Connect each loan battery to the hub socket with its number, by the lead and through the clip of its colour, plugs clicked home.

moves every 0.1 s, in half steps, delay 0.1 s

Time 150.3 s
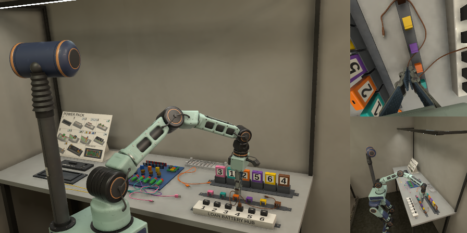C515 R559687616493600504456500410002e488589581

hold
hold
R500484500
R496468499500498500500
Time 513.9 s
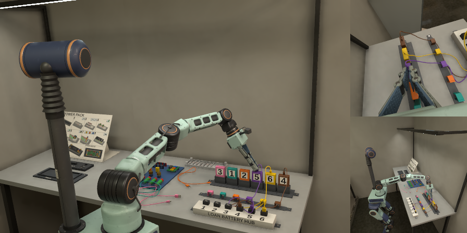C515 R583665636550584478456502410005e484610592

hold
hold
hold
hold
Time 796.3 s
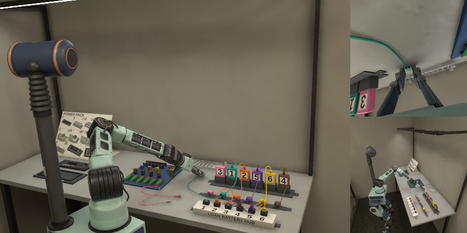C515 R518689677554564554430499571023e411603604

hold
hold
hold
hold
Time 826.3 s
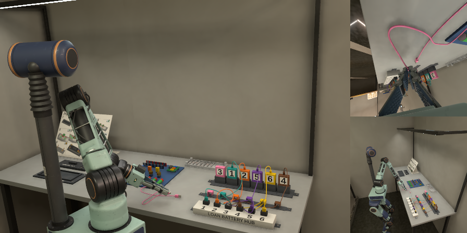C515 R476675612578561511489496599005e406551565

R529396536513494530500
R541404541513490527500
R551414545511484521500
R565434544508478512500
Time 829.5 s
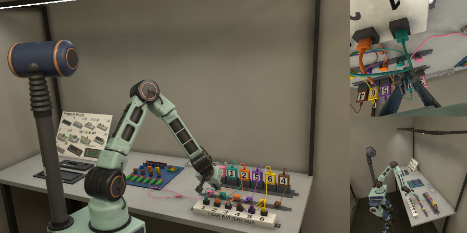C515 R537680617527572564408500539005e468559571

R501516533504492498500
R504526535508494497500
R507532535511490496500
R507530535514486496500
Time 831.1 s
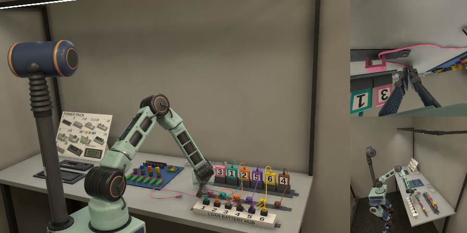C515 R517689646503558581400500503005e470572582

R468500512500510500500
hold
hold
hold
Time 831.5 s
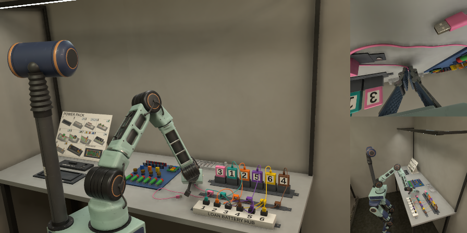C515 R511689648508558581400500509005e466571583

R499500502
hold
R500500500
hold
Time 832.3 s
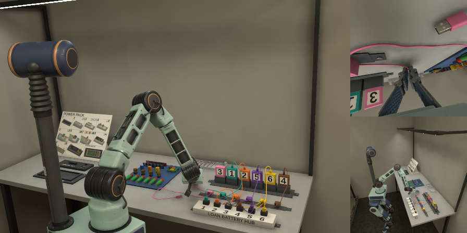C515 R511689648508558581400500509005e466571583

hold
hold
hold
hold
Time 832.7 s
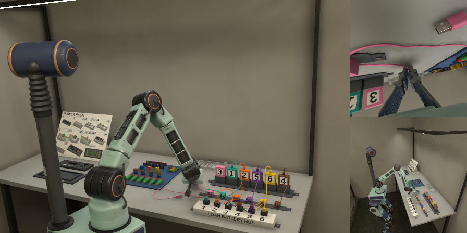C515 R511689648508558581400500509005e466571583

hold
hold
hold
hold
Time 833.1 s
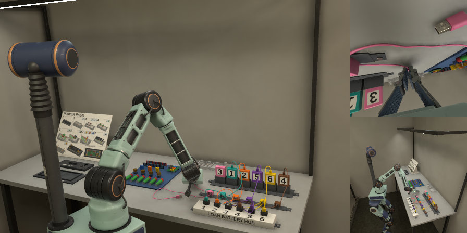C515 R511689648508558581400500509005e466571583

hold
hold
hold
hold
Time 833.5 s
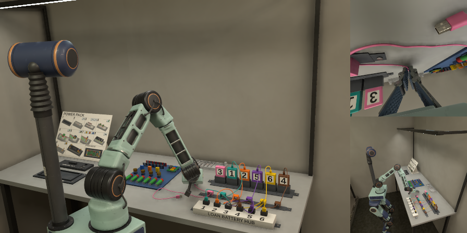C515 R511689648508558581400500509005e466571583

hold
R502490501498498499500
R500478503498496496500
R503462505497490492500
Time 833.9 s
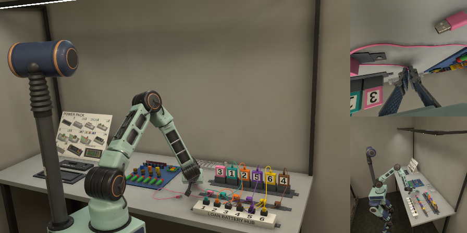C515 R512687648507558581400501508005e465569582

R506450508495482485500
R509434514491472476500
R512428516488464468500e470462476
R520426520482458460500e466466481
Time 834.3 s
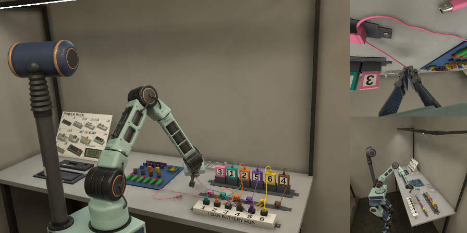C515 R513675650503562579402515491005e461561577

R528424522474454454500e464472484
R537434519467458450500e460484497
R545446515463462449500
R551458515457468452500
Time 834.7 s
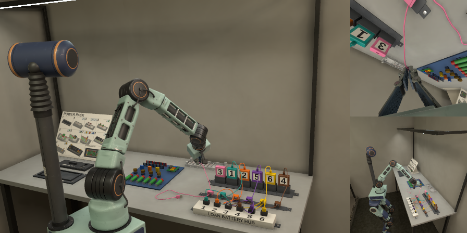C515 R520659655504576564421542455005e452558576

R556470509453476456500
R558484503452482463500
R561494500451486468500
R556508496454490473500
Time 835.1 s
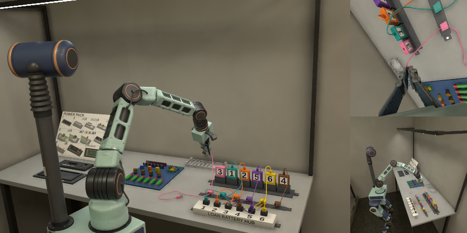C515 R533653657520591536445541427005e448568588

R545516494463494478500
R532518494475496486500
R522518493483496493500
R514514493490498496500
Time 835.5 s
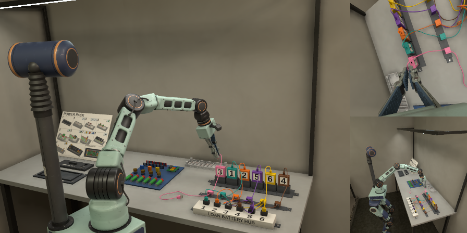C515 R541656656532594514453528416005e450579595

R508510497494500498500
hold
hold
hold
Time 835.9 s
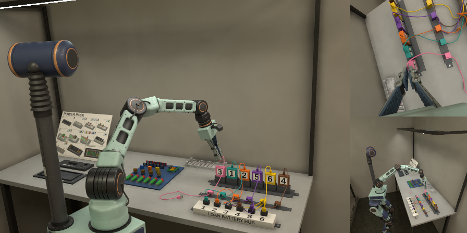C515 R543658655533594510454525415005e450581596

hold
hold
hold
hold
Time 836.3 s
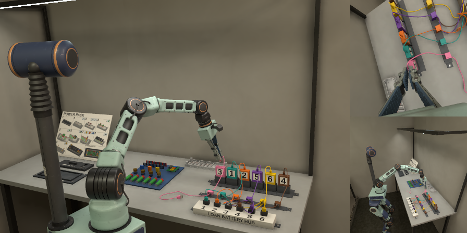C515 R543658655533594510454526415005e450581596

hold
hold
hold
hold
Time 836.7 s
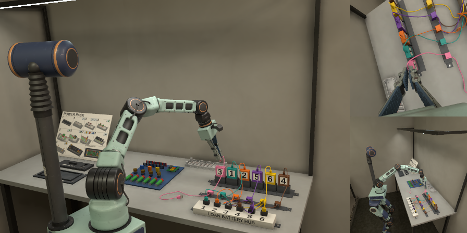C515 R543658655533594510454526415005e450581596

R498508499
R497514497
R496518499
R497520497
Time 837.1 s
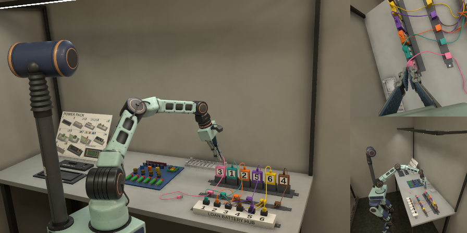C515 R543659655533594510454526415005e450582596

R498516499
R498510499
R498506499
R498506499
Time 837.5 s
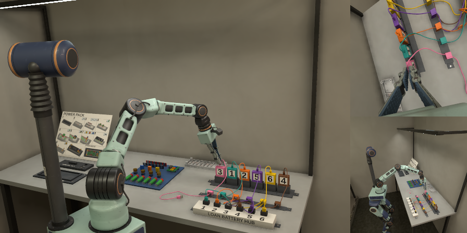C515 R542662654533594510454526415005e449582597

R500504497
R498500496
R497500495
R498500496
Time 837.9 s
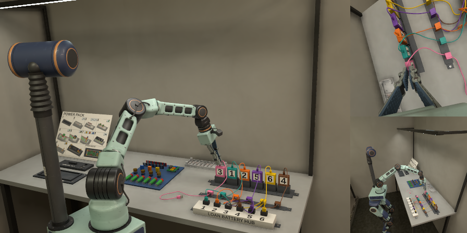C515 R542663654533594510454526415005e449582596

R503500497
R508500497
R510500498
R508500499498500499500
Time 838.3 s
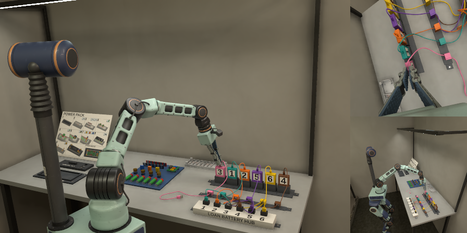C515 R543663653533594510454526415005e450582596

R503500503488500492500
R498502506475500486500
R496504510469500484500e485572535
R496504510468500485500e495582533
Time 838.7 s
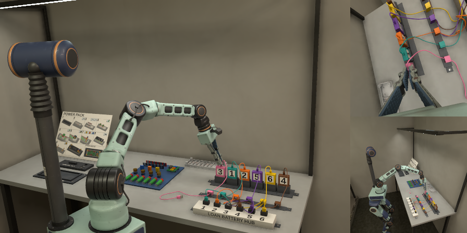C515 R543663654539592499455518412005e448591601

R496506510468500485500e509582526
R496506510471500485500e515576519
R496508507483500493500e512552508
R496506505e507518501
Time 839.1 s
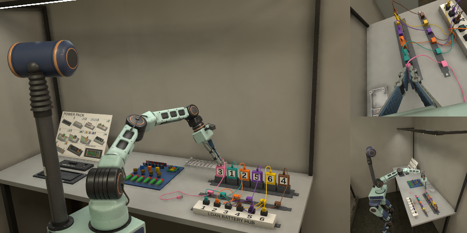C515 R542664657549585479457503410005e450606605

R497508500
R496512502
R496514502
R497514503
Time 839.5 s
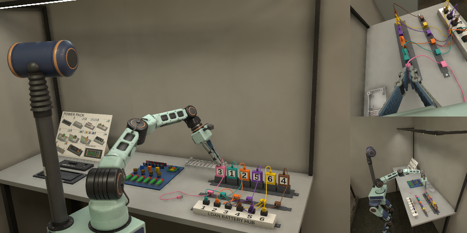C515 R542664657550584479456503410005e450606605

hold
R497514500
hold
hold
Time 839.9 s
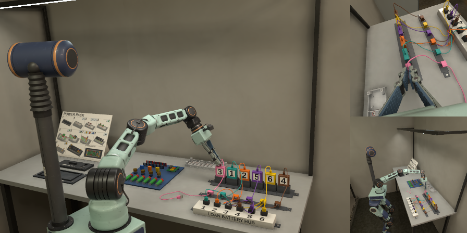C515 R542665657550584479456503410005e449607605

hold
hold
hold
hold
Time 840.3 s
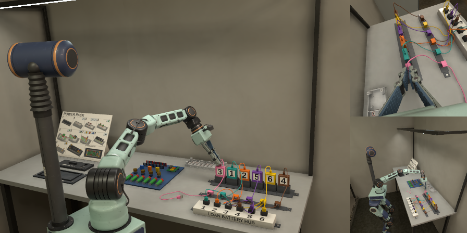C515 R542665657550584479456503410005e450607606

hold
hold
hold
hold
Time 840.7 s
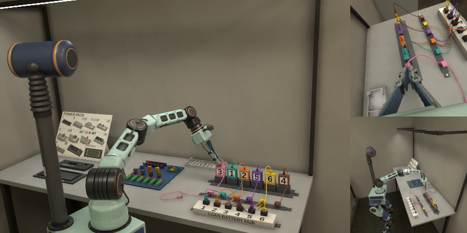C515 R542665657550584479456503410005e450607606

hold
hold
hold
hold
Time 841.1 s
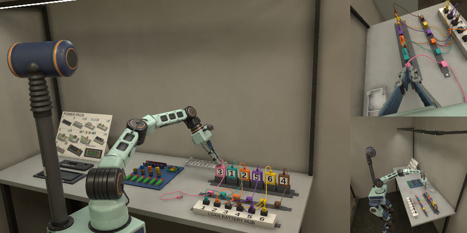C515 R542665657550584479456503410005e450607606

hold
R499514502
R499520502502500501500
R499524502
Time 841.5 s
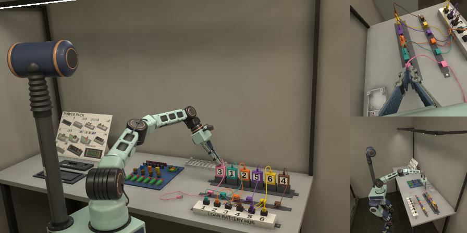C515 R542665657550584479456503410005e449607606

R499524502502500504500
hold
hold
R499518502
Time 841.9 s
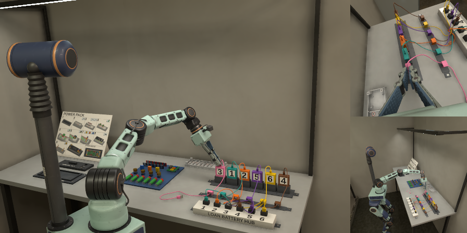C515 R542665657551584479457504410005e449607606

R499512502502500504500
R499508502
R497504500500500503500
hold
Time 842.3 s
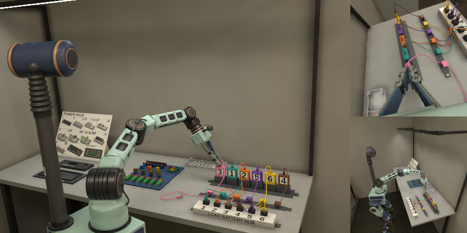C515 R542665657550584479457503410005e448607606

R499504502
hold
hold
hold
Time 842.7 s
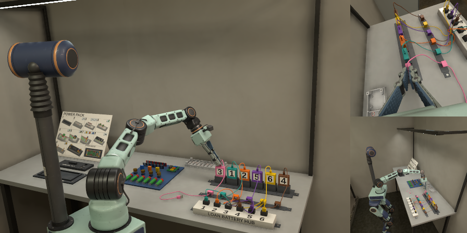C515 R541665657550584479457503410005e449607606

hold
hold
hold
hold
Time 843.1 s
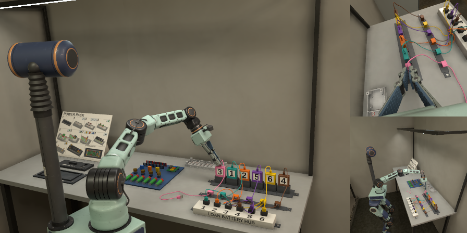C515 R541665657550584479457503410005e449607606

hold
hold
hold
hold
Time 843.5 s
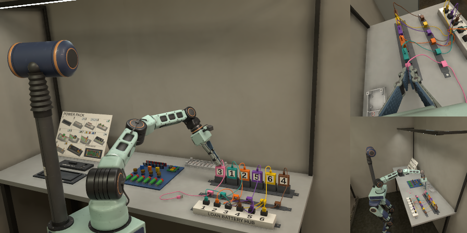C515 R541665657550584479457503410005e449607606

hold
hold
hold
hold
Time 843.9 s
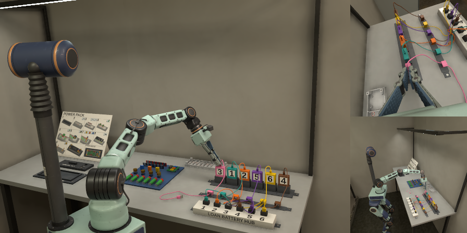C515 R541665657550584479457503410005e449607606

hold
hold
hold
hold
